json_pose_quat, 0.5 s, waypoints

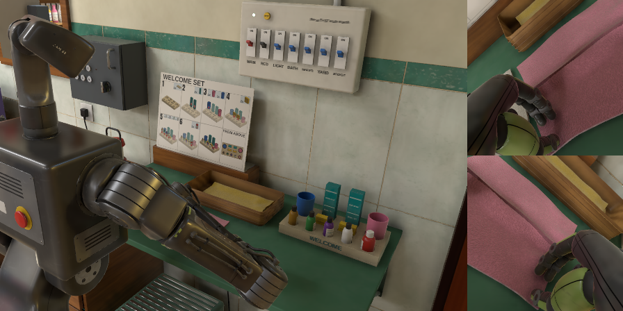R 360 -102 883, 0 5 -100, 99 11 0, 16, tips 15 32 124, 24 62 125, 6 62 125, -10 40 66, -22 39 59. L 365 104 883, 0 -5 -100, -99 11 0, 16, tips 15 -31 125, 24 -62 126, 6 -62 125, -10 -40 66, -22 -39 59. Base. Camera -416 -701 1559, 79 48 -39, 53 -85 4
{"right": {"position": [0.360, -0.102, 0.883], "rotation": [0.017, -0.668, -0.744, -0.017], "gripper": 0.016, "thumb": [0.015, 0.032, 0.124], "index": [0.024, 0.062, 0.125], "middle": [0.006, 0.062, 0.125], "ring": [-0.010, 0.040, 0.066], "little": [-0.022, 0.039, 0.059]}, "left": {"position": [0.365, 0.104, 0.883], "rotation": [0.019, 0.668, -0.743, 0.018], "gripper": 0.016, "thumb": [0.015, -0.031, 0.125], "index": [0.024, -0.062, 0.126], "middle": [0.006, -0.062, 0.125], "ring": [-0.010, -0.040, 0.066], "little": [-0.022, -0.039, 0.059]}, "base": [0.000, 0.000, 0.000]}

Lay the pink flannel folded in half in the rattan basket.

{"right": {"position": [0.360, -0.099, 0.876], "thumb": [0.015, 0.031, 0.125], "index": [0.024, 0.063, 0.125], "middle": [0.006, 0.063, 0.125], "little": [-0.021, 0.039, 0.059]}, "left": {"position": [0.365, 0.104, 0.876], "gripper": 0.017, "index": [0.024, -0.063, 0.126], "middle": [0.006, -0.063, 0.126], "little": [-0.021, -0.039, 0.059]}}
